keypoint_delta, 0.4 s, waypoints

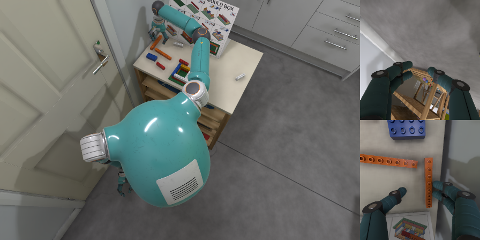R -116 1024 1010, -7 100 2, -88 -7 47, 54, tips 0 -37 145, 12 34 147, -12 34 147. L -354 1594 133, 6 66 -75, 78 43 44, 30, tips 0 24 146, 12 -23 147, -12 -23 147. Base. Camera 1828, 2 91 40, 100 -2 0

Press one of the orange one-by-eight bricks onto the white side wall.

R495514503496500502504501498t500503500i500499500m500499500 L500500500496498498503502502t500500499i500500500m500500500 B500500500
